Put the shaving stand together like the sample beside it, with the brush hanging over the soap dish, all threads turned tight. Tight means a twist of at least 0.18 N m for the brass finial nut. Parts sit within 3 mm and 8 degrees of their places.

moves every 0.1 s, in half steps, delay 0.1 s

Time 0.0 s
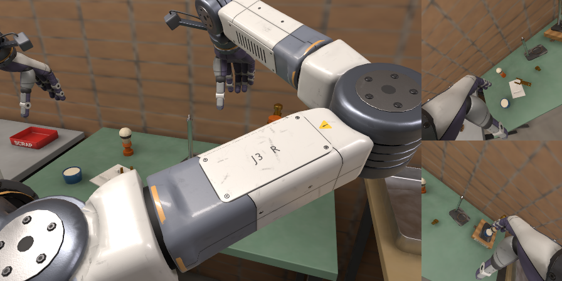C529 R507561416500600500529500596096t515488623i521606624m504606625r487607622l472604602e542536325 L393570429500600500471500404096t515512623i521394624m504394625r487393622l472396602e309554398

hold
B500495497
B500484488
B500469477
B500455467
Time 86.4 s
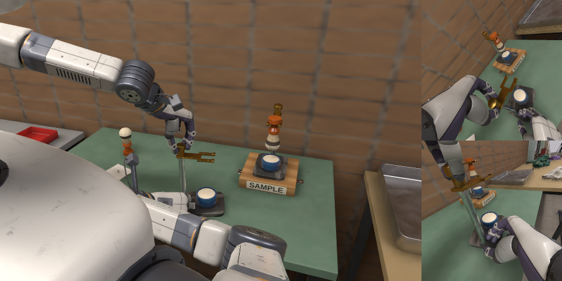C529 R474639417503569572600499497014t515532625i524561625m506562625r490540566l479539559e515605339 L478598424500600501425500434019t515472624i524437626m506437625r490458557l479459552e379528401

L501504506498568501500
L501504506497568499500e481560512
L499504507496568500500e488582518
Rm498510506 L499504507498574501500e504590520
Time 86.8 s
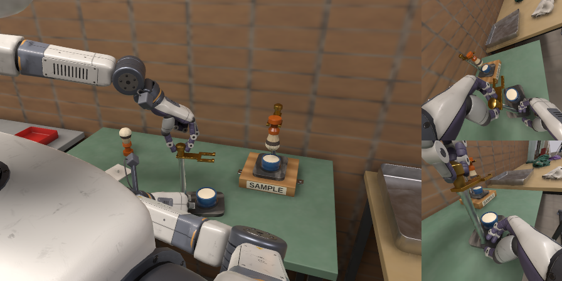C529 R474639417503569572600499497014t515532625i524561625m506562625r490540566l479539559e515605339 L478598424500600501402500480019t514472624i524438626m506437625r490457556l478458551e375540404

L499504507498582501500e524578520
L499504507498590501500
L501506506498596501500
L501504506498568501500
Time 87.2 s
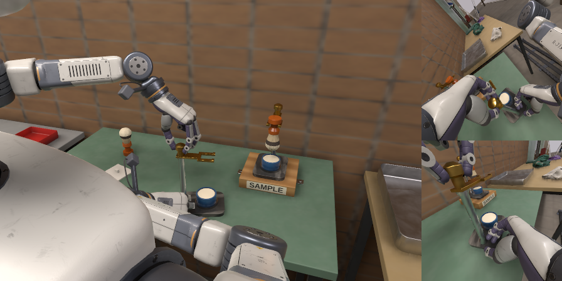C529 R474639417503569572600499497014t515532625i524561625m506561625r490540566l479539559e515605339 L478598424500600501409500542019t514472624i524438626m506437625r490457556l478458551e384552408

L501504506498528501500
L501504506500506500500
Rm497510505
Lt502487497i499509497m500506498
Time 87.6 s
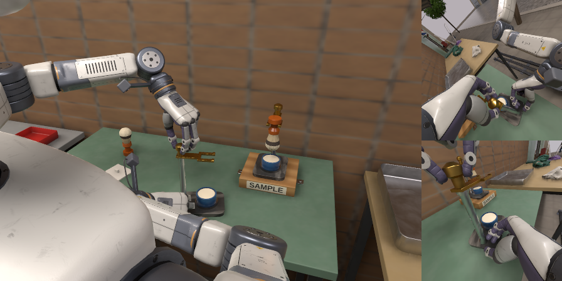C529 R474639417503569572600499497014t515532625i524561625m506561625r490540566l479539559e515605339 L478598424500600500420500561019t514472624i524438626m506437625r490457556l478458551e387553409

Lt501495499i499504499m500503499
L501504506500494500500t500501500i500499500m500499500
L499504507500462500500t500503500i500497500m500497500e468486492
L499506507498424501500t500504500i500495500m500495500
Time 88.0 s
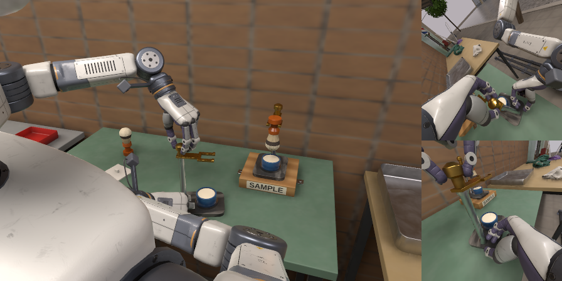C529 R474639417503569572600499497014t515532625i524561625m506561625r490540566l479539559e515605339 L478598424500600501413500550023t514474624i524436626m506435625r490457556l478458551e384552408

L501504506500412500500t500505500i499492500m500494500r500502504l500501503e444468481
L501504506500416500500t500502500r500501503
L502502505499418498500i500497500m500498500r500502507l501502506e471458484
L502504505499422498500r500500504
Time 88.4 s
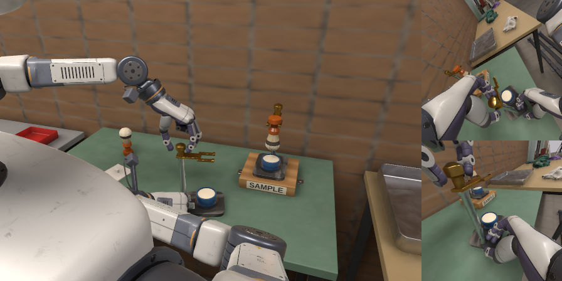C529 R474639417503569572600499497014t515532625i524561625m506562625r490540566l479539559e515605339 L477598424500600501401500488033t514477624i524429626m506430625r490459560l478460555e374544404

L502504505500424500500i500501500r500500504l500500503
L502504505498424501500r500500502l500500502e516460497
L502504505498422501500r500500502l500500502
L503504507500420500500
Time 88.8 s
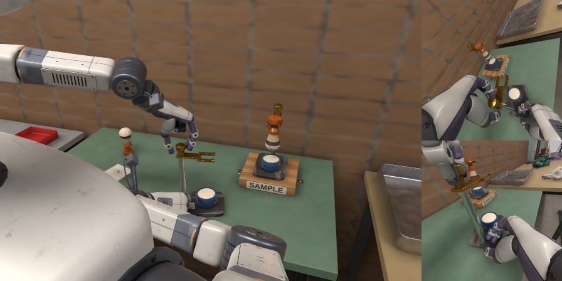C529 R474639417503569572600499497014t515532625i524561625m506562625r490540566l479539559e515605339 L477598424499600500423499436033t514477624i524430626m506430625r490459564l478461558e377537403

L503504507500410500500r500501501e555474511
L503504507500400500500r500501501e575472513
L503504507500396500500e593476512
L503504507498396501500e600482509
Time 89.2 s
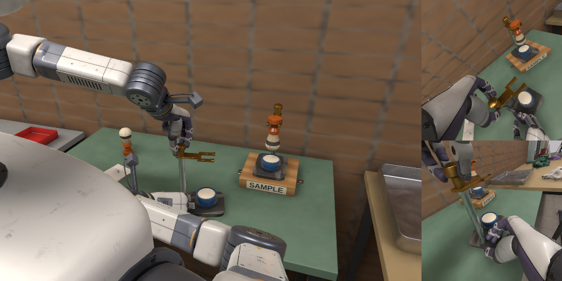C529 R474639417503569572600499497014t515532625i524561625m506562625r490540566l479539559e515605340 L477598424500600500475500403033t514477624i524430626m506430625r490460565l478461559e387533405

L502504505498394501500e603492505
L502504504498394501500
L502506504499396503500e592500495
L502506505497396503500e591482484
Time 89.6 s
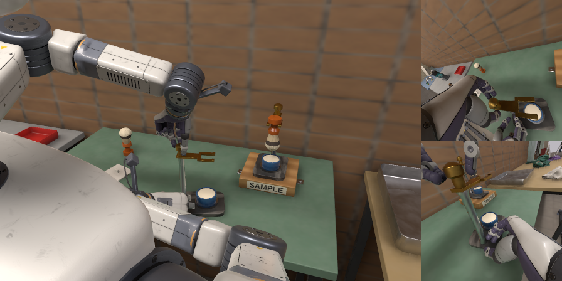C529 R474639417503569572600499497014t515532625i524561625m506562625r490540566l479539559e515605340 L477598424501600501559500419032t514477624i524430626m506430625r490460566l478461559e412531406

Rm498510504 L502506505496394502500e585470476
L502504505498398501500e571480478
L502502505500430500500
L502504505500472500500
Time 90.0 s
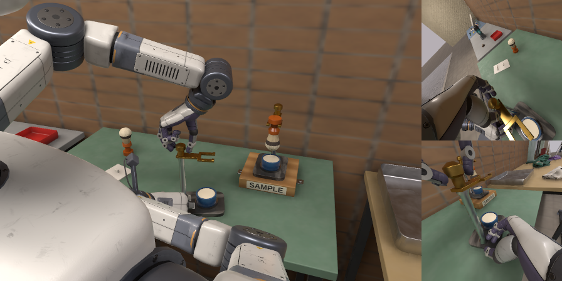C529 R474639417503569572600499497014t515532625i524561625m506561625r490540566l479539559e515605339 L478598424500600501597500476032t514477624i524430626m506430625r490460566l478461559e426527402

hold
L500504504
hold
Rm498509506
Lt501495500i500506500m500505500
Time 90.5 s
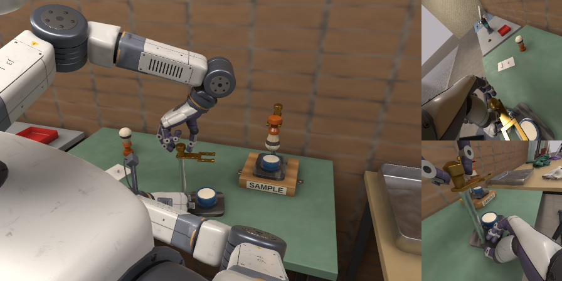C529 R474639417503569572600499497014t515532625i524561625m506562625r490540566l479539559e515605339 L477598424500600501598500478032t514477624i524430626m506430625r490460566l478461559e427527402

L501504506498502501500
Li500507499m500505500
L501506506500502500500t500501500i500507499m500505500
L501506506500502500500i500504500m500505500
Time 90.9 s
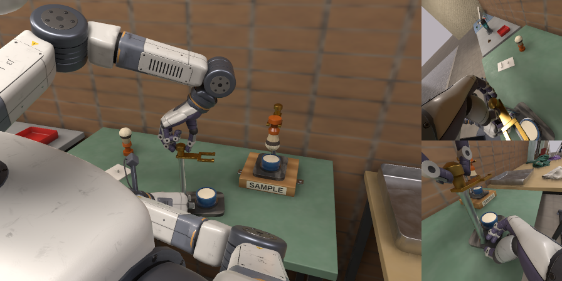C529 R474639417503569572600499497014t515532625i524561625m506561625r490540566l479539559e515605339 L477598424500600500597500477023t515474624i524436625m506436625r490460566l478461559e427527402

L501504506500504500500i499500500m500505500
L502504505499518498500t500496499i499501499m500501499
Rm497509505 L503504507497552499500t501489498i499505498m500502498r500500499l501500499
L503504507498582501500t501486497i499507498m499504498r500500497l501500497e460474498
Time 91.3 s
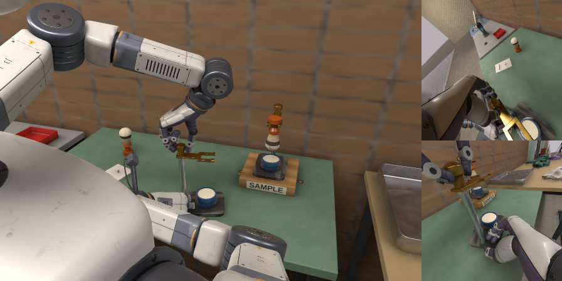C529 R474639417503569572600499497014t515532625i524561625m506561625r490540566l479539559e515605339 L477598424500600500591500459021t515474624i523437625m507437625r490460565l479461559e424526403

L501504506500594500500t500488497e446470497
L501504506500598500500i499507498m500505498r500500497
L501504506500600500500t500487497i499508498m500506498r500500497l500500498
L501504506500600500500t500486496i499509497l501500498e414494503
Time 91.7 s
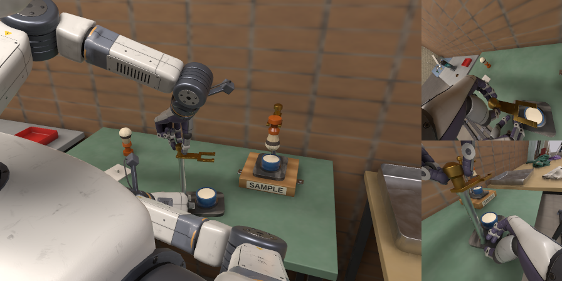C529 R474639417503569572600499497014t515532625i524561625m506561625r490540566l479539559e515605340 L477598424500600500539500408020t516472624i523437625m506438625r490460562l479460556e410522403

L500504504498600501500t500484496i499510497m500507497r500500497l500499498
L500504504498598501500l500499498e403512499
Rm498510505 L500504504497600499500t499485496r500499497l500500498
L500504504497598499500l500499498e410526494
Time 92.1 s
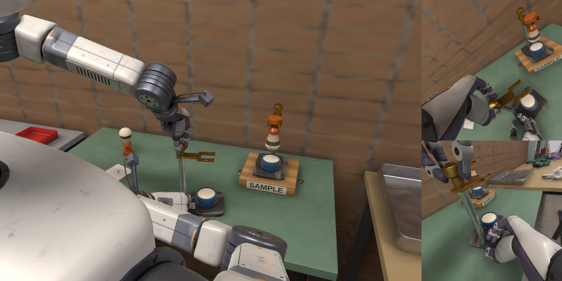C529 R474639417503569572600499497014t515532625i524561625m506561625r490540566l479539559e515605340 L477598424499600500466500406019t516472624i524437625m506437625r490460559l479460553e390524403

L500504504499592498500
L500504504499586498500r499499499l500499499
L500504504497576499500
L501504506498572501500
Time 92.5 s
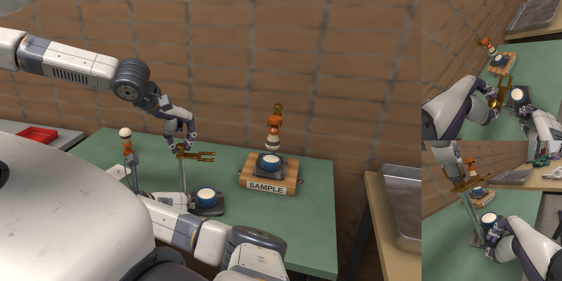C529 R474639417503569572600499497014t515532625i524561625m506561625r490540566l479539559e515605339 L478598424500600501415500447019t515471624i524437625m506437625r490458557l478459552e377530401

L501504506497564499500t501486496m499509497r500499499l500500499e484542507
Rm497511504 L501504506497538499500
L499504507497514499500t501488497i499508498m500507497r500499499
Lt500486496i498509497m500508497
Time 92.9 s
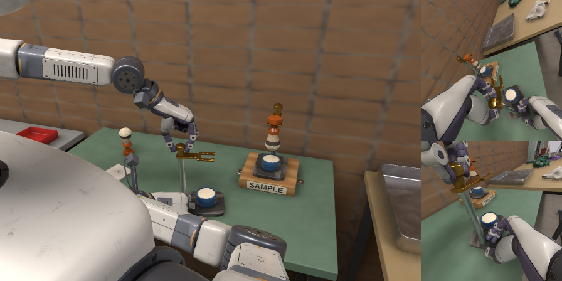C529 R474639417503569572600499497014t515532625i524561625m506562625r490540566l479539559e515605339 L478598424500600501403501475019t515472624i524437625m506437625r490458556l478459551e375535402

Lt500485496i498510497
Lt500489497i499508498m500506498
Rm498510506 Lt500496499i500503499m500502499
L500500504t500501500i500499500m500499500
L505486502499502503500t500503500i500497500m500497500
L513474494498510501500t500505500i500495500m500495500
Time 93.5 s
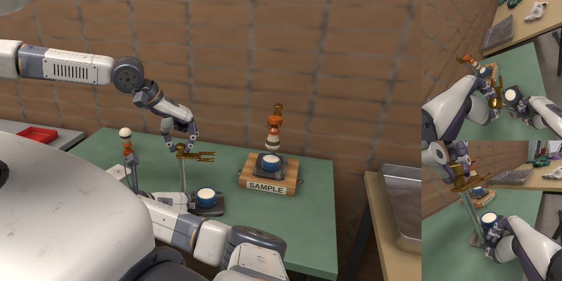C529 R474639417503569572600499497014t515532625i524561625m506562625r490540566l479539559e515605339 L477598424500600500403500476022t515473624i524435626m506435626r490457556l478459551e375535402

L536476478500528500500t500506500i500493500m500493500r500501504l500501504
L557488462500542500500t500503500i500495500m500495500l500501503
L561508460498544501500t500501500i499498500m500498500r500502507l501502505
L550526469498536501500t500499500l500500503
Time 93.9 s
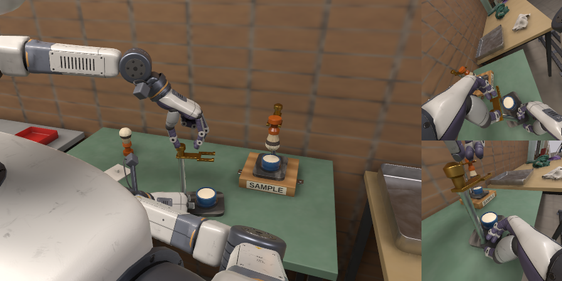C529 R474639417503569572600499497014t515532625i524561625m506562625r490540566l479539559e515605339 L486593417500600501400500498034t515478624i524429626m506429626r490459559l478460554e384536406

L529544485500522500500r500500504l500500503
L509552500r500500502l500500502e514520507
L501546508r500500502e503512503
L499534513l501500501e501510502
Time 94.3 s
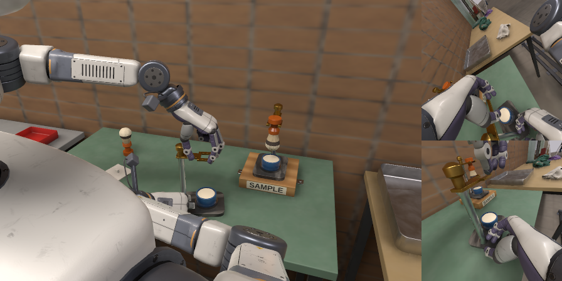C529 R474639417503569572600499497014t515532625i524561625m506562625r490540566l479539559e515605339 L491601413500600501401500512033t515477624i523429626m506429626r490459564l478460558e388541407

L502520519r500500501l501500501
L501508522r500500501
L501504517l500500501
L500502515l500501501
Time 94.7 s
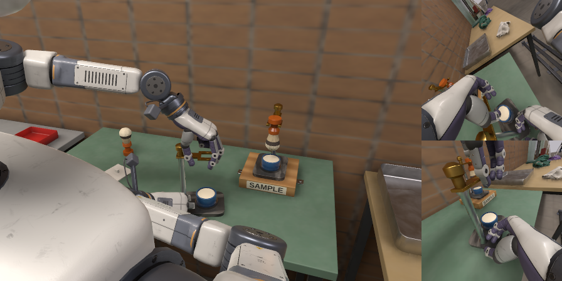C529 R474639417503569572600499497014t515532625i524561625m506562625r490540566l479539559e515605340 L491604416500600501401500512033t515477624i523429626m506429626r490460566l479460559e388542408

hold
L501502508
L502492504
L502476499
